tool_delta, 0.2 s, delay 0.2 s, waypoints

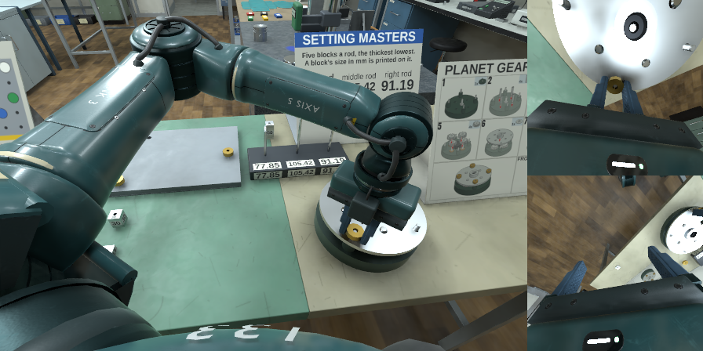R 430 110 74, 0 100 0, -86 0 51, 110. L 156 364 248, 1 100 0, 81 0 -58, 26. Base. Head 30 43. Camera 445, 0 69 73, 100 0 0

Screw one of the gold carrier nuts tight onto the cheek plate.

R500500500 L500502500500501600492 B500500500 E500500
